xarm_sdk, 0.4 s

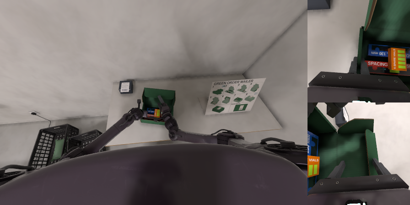R 541 -88 955, 96 27 -5, 6 -1 100, 86. L 498 56 854, 45 -10 -89, -22 -98 0, 9. Base. Head -5 59. Camera 122 -7 1635, 51 -5 -86, -9 -100 0
right.set_servo_cartesian([540.8, -87.6, 955.4, 93.0, -1.6, 105.4])
right.set_gripper_position(661)
left.set_servo_cartesian([498.3, 55.8, 853.7, 179.9, -27.7, -12.5])
left.set_gripper_position(70)
base.move(0.0, 0.0, 0.0)
head.move(-5.2, 58.8)

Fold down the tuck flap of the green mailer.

right.set_servo_cartesian([533.2, -85.9, 958.8, 95.8, -3.1, 105.3])
right.set_gripper_position(847)
left.set_servo_cartesian([498.2, 55.8, 852.8, 180.0, -28.2, -12.5])
left.set_gripper_position(217)
base.move(0.0, -0.1, 0.0)
head.move(-5.4, 58.9)
